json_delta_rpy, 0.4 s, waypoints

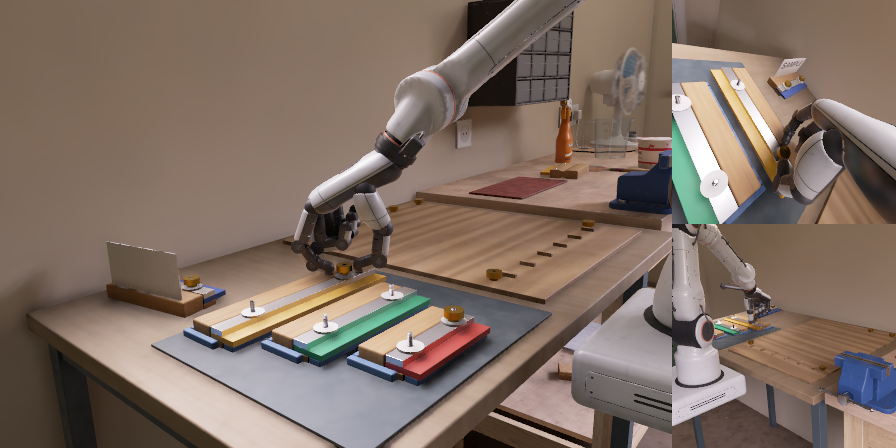R 524 248 35, -1 0 -100, 87 50 -1, 14, tips 21 41 154, 30 90 157, 9 63 98, -14 59 88, -30 57 79. Camera -37 858 317, 67 -71 -24, -73 -68 -4

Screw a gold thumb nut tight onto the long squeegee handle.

{"arm": {"position": {"x": 0.1, "y": -0.2, "z": 0.0}, "rotation": {"roll": 0.0, "pitch": 0.0, "yaw": -0.1}, "grip": 0.00, "thumb": {"thumb_x": -9.1, "thumb_y": 12.4, "thumb_z": -0.8}, "index": {"index_x": 7.7, "index_y": -11.7, "index_z": -2.0}, "middle": {"middle_x": 0.0, "middle_y": 0.0, "middle_z": -0.8}, "ring": {"ring_x": 0.0, "ring_y": -0.1, "ring_z": -0.7}, "little": {"little_x": 0.4, "little_y": 0.0, "little_z": 0.2}}}
